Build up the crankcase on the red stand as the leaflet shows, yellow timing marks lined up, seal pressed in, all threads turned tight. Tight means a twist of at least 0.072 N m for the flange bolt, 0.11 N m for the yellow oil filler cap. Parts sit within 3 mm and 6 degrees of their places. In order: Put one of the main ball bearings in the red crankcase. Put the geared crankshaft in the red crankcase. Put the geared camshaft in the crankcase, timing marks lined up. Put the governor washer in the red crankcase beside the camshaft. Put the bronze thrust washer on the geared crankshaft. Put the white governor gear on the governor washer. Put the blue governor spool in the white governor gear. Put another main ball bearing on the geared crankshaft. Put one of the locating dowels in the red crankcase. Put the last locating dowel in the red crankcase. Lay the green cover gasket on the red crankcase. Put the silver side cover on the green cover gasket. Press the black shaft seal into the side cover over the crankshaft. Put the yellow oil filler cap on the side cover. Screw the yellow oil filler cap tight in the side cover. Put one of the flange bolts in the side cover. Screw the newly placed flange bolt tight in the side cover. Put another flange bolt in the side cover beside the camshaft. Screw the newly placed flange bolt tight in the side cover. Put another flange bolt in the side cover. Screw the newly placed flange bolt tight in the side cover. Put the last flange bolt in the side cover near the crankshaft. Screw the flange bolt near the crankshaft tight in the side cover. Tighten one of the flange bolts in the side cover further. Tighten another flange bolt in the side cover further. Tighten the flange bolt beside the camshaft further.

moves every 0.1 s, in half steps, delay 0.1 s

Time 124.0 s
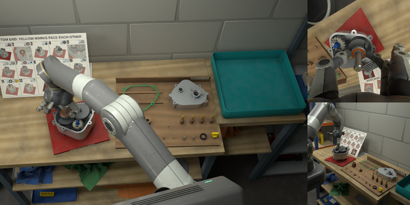C557 R423822443500600499407501537041t500466675i530605672m500530677r470595676e490721378

R500500500t500511498i500502499m500484496
Rt500504499i500501500m500495499
Rt500499500m500501500
Rt500498500m500502500
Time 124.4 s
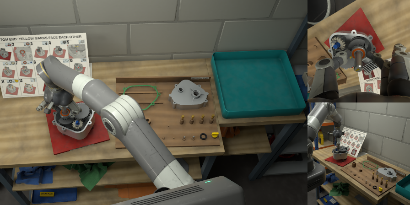C557 R423822443500600499407501537043t500465676i530606672m500531678r470595676e489721378

Rt500497500m500502500
hold
Ri500502499m500501500r500502499
Ri500509494m500502500r500514493
R500498500t500499500i500512492m500502500r500517491
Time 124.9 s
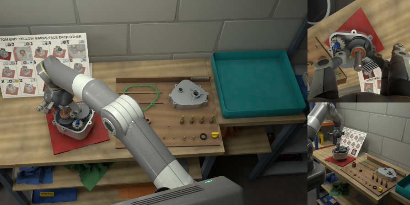C557 R423822443500600499407501537047t500463676i530606672m500533678r470596676e490721378

R500490500i500508494m500502500r500516490
R502478501i500506495r500516489
R502462499i500505496r500513490
R501450498i500506495
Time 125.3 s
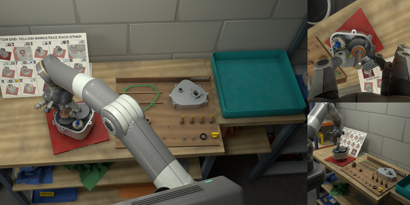C557 R423819443500600499407500537050t500462676i530613666m500535678r470619662e490718377

R500444500r500503497
R500444500i500505496r500505496
R500452500i500505496
R500466500i500505496
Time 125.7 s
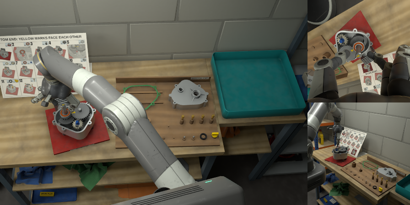C557 R423806443500600500407500537050t500462676i530617664m500536678r470623659e491715376

R502482501i500505496r500501499
Ri500505496
Ri500505496
hold
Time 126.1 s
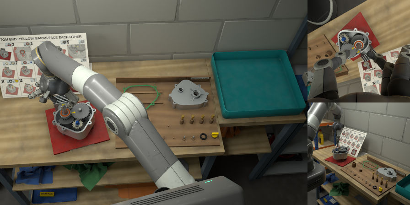C557 R423803443500600499407500537050t500462676i530622659m500536678r470625657e492714375

hold
hold
Ri500502498
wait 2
Rt500497501m500503501
Rt500484505i500503497m500516504
Rt500464505m500535504
Rt500453500m500546500
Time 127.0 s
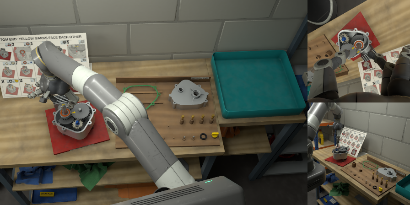C557 R423803443500600499407501537070t500453679i530623659m500546681r470625657e492714375

Rm500537496
hold
Rt500487496
Rt500492497m500503499
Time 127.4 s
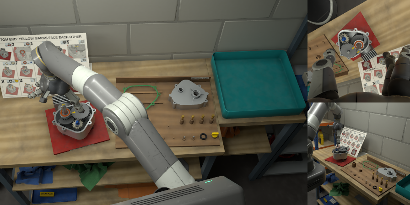C557 R423803443500600499407501537152t500413678i530622659m500589679r470625657e492714375

Rt500496498
R511500499t500507499i500502498m500492500
R530500498500502500500t500511500m500488500
R545500496t500511500m500489500
